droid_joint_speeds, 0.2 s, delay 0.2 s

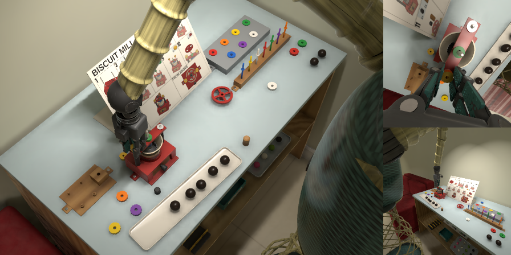R joints 123 -7 30 103 -45 -30 -31, 681 87 959, 0 1 -100, -100 -8 0, 22. Torso joints 792. Base. Camera 146 552 2062, 33 -46 -83, -81 -58 0

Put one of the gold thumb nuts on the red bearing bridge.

[-0.15, 0.24, 0.24, 0.01, -0.55, -0.24, -1.41, 0.69, 0.000, 0.000, 0.000, 0.00]
